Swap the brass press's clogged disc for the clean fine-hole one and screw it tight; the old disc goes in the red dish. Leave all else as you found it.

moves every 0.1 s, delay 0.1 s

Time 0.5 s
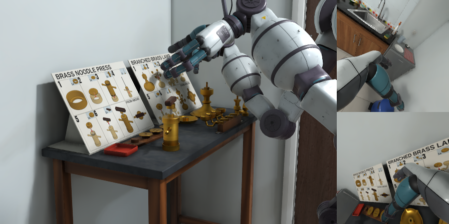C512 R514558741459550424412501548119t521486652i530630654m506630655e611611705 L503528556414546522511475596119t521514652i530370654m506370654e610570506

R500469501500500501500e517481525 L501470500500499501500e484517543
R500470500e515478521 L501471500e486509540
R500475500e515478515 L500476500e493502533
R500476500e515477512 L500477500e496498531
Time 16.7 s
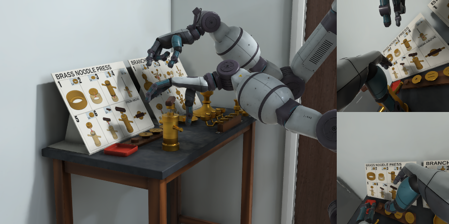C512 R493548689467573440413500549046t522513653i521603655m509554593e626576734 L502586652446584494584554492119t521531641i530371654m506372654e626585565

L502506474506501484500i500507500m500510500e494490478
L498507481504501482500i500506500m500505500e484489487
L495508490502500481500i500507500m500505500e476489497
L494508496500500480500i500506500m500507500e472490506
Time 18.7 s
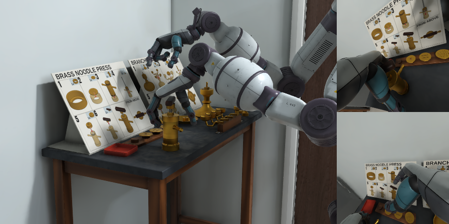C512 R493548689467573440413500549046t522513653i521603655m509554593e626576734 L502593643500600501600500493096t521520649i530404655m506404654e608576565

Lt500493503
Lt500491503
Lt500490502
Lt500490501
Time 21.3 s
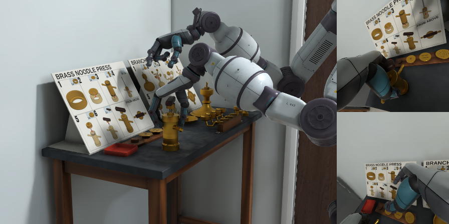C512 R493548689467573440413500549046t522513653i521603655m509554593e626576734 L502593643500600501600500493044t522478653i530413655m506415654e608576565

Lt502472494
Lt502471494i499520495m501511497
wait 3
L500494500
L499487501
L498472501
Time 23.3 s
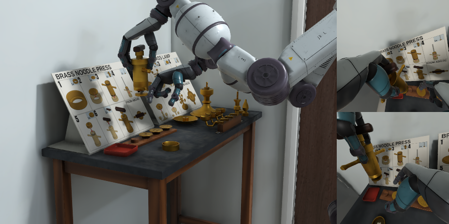C512 R495584665466574442414501551046t522513653i521603655m509554593e637583729 L473543659500600500600500493043t521478653i530414655m506415655e569546589

R515542467e514508490 L490483505e487481497
R517540467500498501500e511505496 L496493502e495492497
R516532471e508503499 Le498497498
R512523480
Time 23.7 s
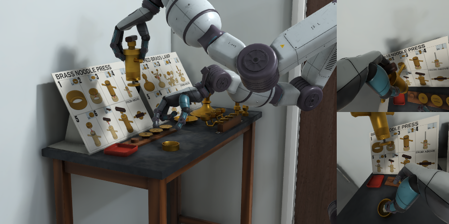C512 R501602652466574441413499549046t522513653i521603655m509554593e642585727 L469538661500600500600500493043t521478653i530414655m506415655e566541588

R508515487499499500500
R504506494
R501501499
hold
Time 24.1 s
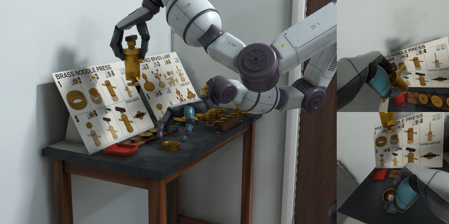C512 R504607647466573441413499549046t522513653i521603655m509554593e643587725 L469538661499600500600501493043t521478653i530414655m506415655e566541588

hold
hold
hold
R500501499
R500503498
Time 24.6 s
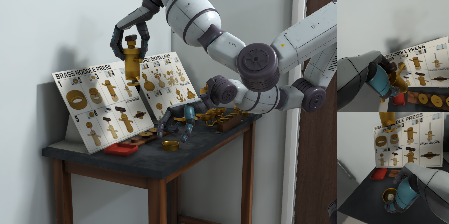C512 R503607647466573440413500549046t522513653i521603655m509554593e643587725 L469538661500600500600500493043t521478653i530414655m506415655e566541588

R499504497
R499504497
R499504497
R499504497
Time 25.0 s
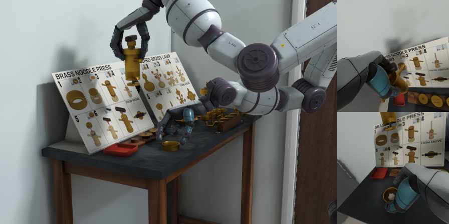C512 R503609646467573441413500549046t522513653i521603655m509554593e643587724 L469538661500600500600500493043t521478653i530414655m506415655e566541588

R499504497
R499504497
R499505497
R499505497
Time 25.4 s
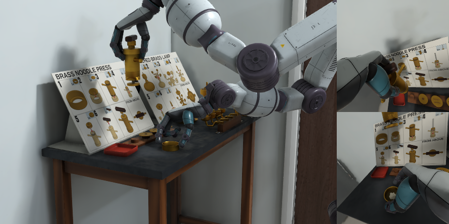C512 R502611645467573440413500549046t522513653i521603655m509554593e643587723 L469538661500600500600500493043t521478653i530414655m506415655e566541588

R499504498
R500504499
R501504500
R501505501
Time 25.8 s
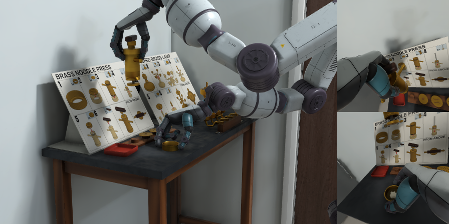C512 R502613644466573440413500549046t522513653i521603655m509554593e643587721 L469538661500600500600500493043t521478653i530414655m506415655e566541588

R501505501
R501499500t499500500
Rt498500500
Rt498500500
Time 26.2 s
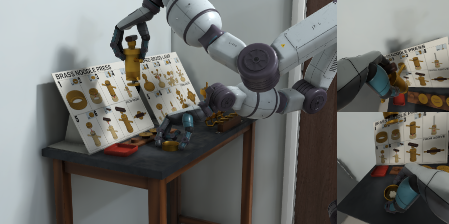C512 R502613644467573440413500549046t522513653i521603655m509554593e643587721 L469538661500600500600500493043t521478653i530414655m506415655e566541588

hold
R500500500
hold
Rt499501500
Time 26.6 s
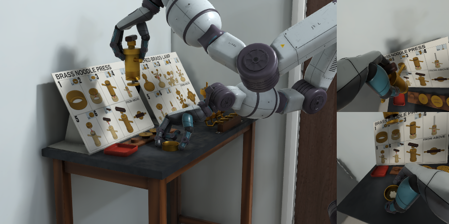C512 R502613644467573440413500549046t522512653i521603655m509554593e643587721 L469538661500600500600500493043t521478653i530414655m506415655e566541588

R500499500
R500498500t499502500i500499500
Rt500505500i500495500
R501499500
Rt500499500i500495500
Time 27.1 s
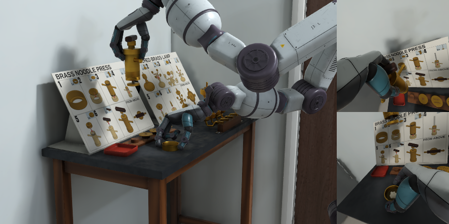C512 R502613644467573440413500549041t521515653i521599655m509554593e643587721 L469538661500600500600500493043t521478653i530414655m506415655e566541588

Rt500498500i500495500
Ri500495500 Lt504471494m500511496
Ri501495500
Ri500495500
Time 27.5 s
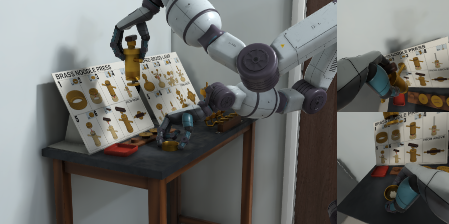C512 R502613644466573440413500549040t521514653i521594655m509554593e643587721 L469538661500600500600500493043t522478653i530413655m505415655e566541588

Rt500501500i500499500
Rt500506500i500496500m500500499
Rt501514499i502488498m500500496
Rt502521497i503481496
Rt502521497i503480495m500500496
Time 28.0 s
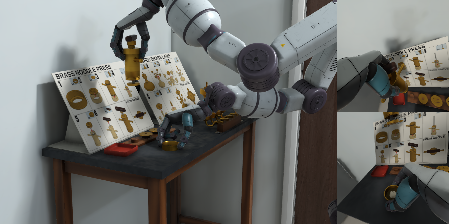C512 R502613644466573440413500549036t521516653i522591655m509554590e643587721 L469538661500600500600500493043t523478653i530413655m505415655e566541588

Rt502523497i503478495m500500496 Lt501471493
Rt501523497m500500496
Rm500500496
Rm500500496
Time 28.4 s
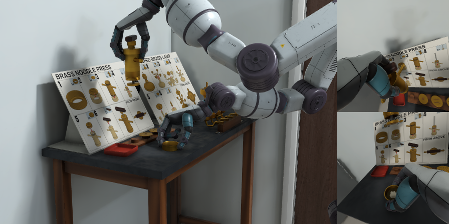C512 R502613644466573440413500549035t521517653i522590654m509555585e643587721 L469538661500600500600500493043t522478653i530413655m505415655e566541588

hold
Rm500500496
hold
hold
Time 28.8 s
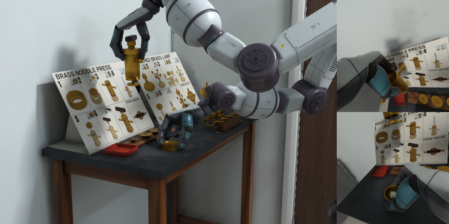C512 R502613644466573440413500549035t521517653i522590654m509555580e643587721 L469538661500600500600500493043t522478653i530413655m505415655e566541588

Rt502523497m500501499
R501498500
hold
hold
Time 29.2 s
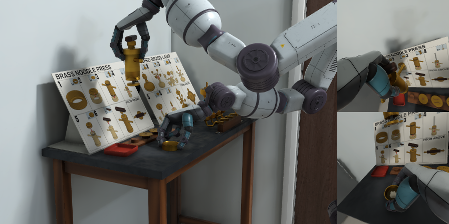C512 R502613644466573440413500549036t521517653i522590654m509555579e643587721 L469538661500600500600500493043t522478653i530413655m505415655e566541588

hold
R500493500503499501500
R498485499506498501500
R492477497511497502500
R486473496515496504500
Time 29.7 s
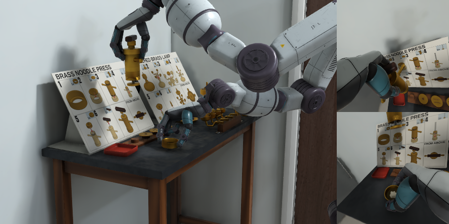C512 R501609644467576444412496547036t521517653i522590654m509555579e641587722 L469538661500600500600500493043t522478653i530413655m505415655e566541588

R483475495517495505500e469486502
R481478494518494504500
R478482494518494504500
R477485494518494505500
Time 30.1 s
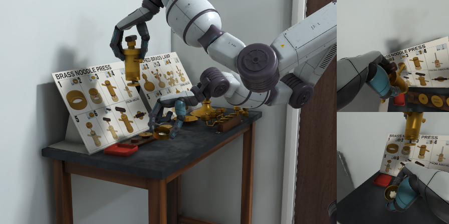C512 R493600643465586462409479537036t521517653i522590654m509556579e629581722 L469538661500600500600500493043t522478653i530413655m505415655e566541588

R477489494518494505500
R477489493519494505500
R477491493519495505500
R478494494518495505500e473481493
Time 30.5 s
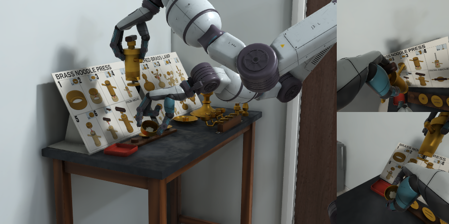C512 R481595641461591487409464520036t521517653i522590654m509556579e614573718 L469538661500600500600500493043t522478653i530413655m505415655e566541588

R478497493518494504500
R478497494518494505500 Lt501472494m501512496
R479499494518494505500
R480500494518495505500
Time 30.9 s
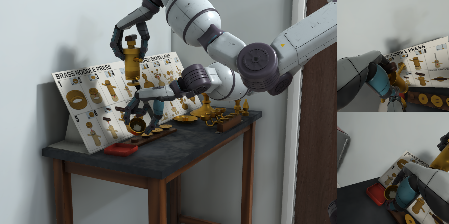C512 R473595639456590505410456504036t521517653i522590654m509556579e606566716 L469538661500600500600500493043t522478653i530413655m505415655e566541588

R479501494518495505500
R480504494518494505500
R480506495518494505500
R481508496518494505500e484484487
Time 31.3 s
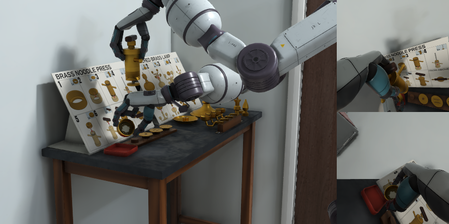C512 R462597638448581527414452482036t521517653i522590654m509556579e597559708 L469538661500600500600500493043t522478653i530413655m506415655e566541588

R482507495518494505500e485485486
R485507496518494505500e488487486
R492508495517494504500e492492488
R497506496517495505500e491489495
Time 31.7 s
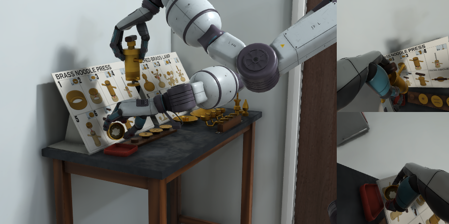C512 R455600637440568542420454462036t522517653i522590654m509556579e591553702 L469538661500600500600500493043t522478653i530413655m506415655e566541588

R502507497518494505500e489487499
R503506498518494505500e488485501
R502507499518495504500e489486499
R502506498517495504500e492491497
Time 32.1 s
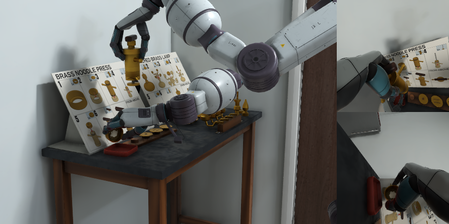C512 R455602637432551553427461444036t522517653i522590654m509556579e587548702 L469538661499600500600501493043t522478653i530413655m506415655e566541588

R502505499513496502500e497496497
R501502499507498501500e499498498
R501500500503499501500
hold
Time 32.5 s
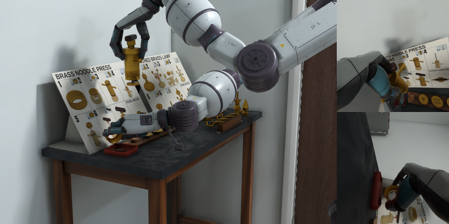C512 R455604636429542557430467437036t522517653i522590654m509556579e586547700 L469538661500600500600500493043t522478653i530413655m506415655e566541588

hold
hold
hold
hold
